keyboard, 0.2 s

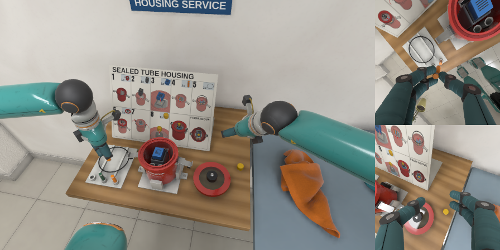R 141 510 437, -17 81 56, 96 0 28, 47, tips 0 -33 146, 12 32 146, -12 31 146. L -264 517 370, -7 99 9, 65 11 -75, 2, tips 0 10 145, 12 -10 147, -12 -6 147. Base. Camera 702, -2 74 68, 100 3 0

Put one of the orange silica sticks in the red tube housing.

L> d42 r22 s2 q4 x2
